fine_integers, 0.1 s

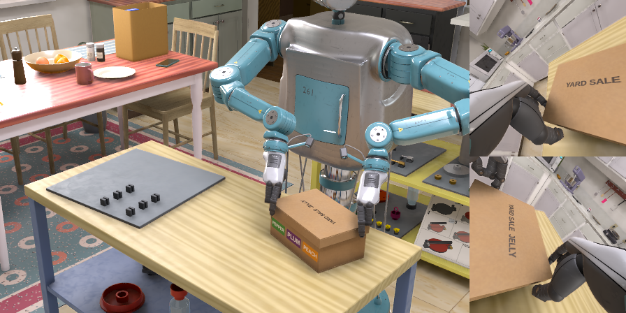R 513 139 90, 0 -1 -100, 88 48 -1, 30, tips 15 15 124, 15 77 125, 7 44 69. L 447 366 90, 0 0 -100, -88 -48 0, 30, tips 15 -16 124, 15 -78 125, 6 -44 69. Base. Camera 1634 1036 854, -67 -62 -40, -68 73 1
51304,13856,9025,16078,26958,-123,3038,1491,1542,12445,1513,7742,12523,663,4418,6916,44703,36630,9032,-26969,16073,-11,3012,1515,-1600,12446,1550,-7811,12548,644,-4414,6886,0,0,0

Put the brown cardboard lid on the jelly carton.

51321,13829,9056,16084,26949,-127,2913,1445,1622,12445,1555,7795,12521,664,4349,7297,44708,36657,9028,-26970,16067,-5,2981,1527,-1525,12445,1554,-7752,12548,645,-4392,7270,3,6,1
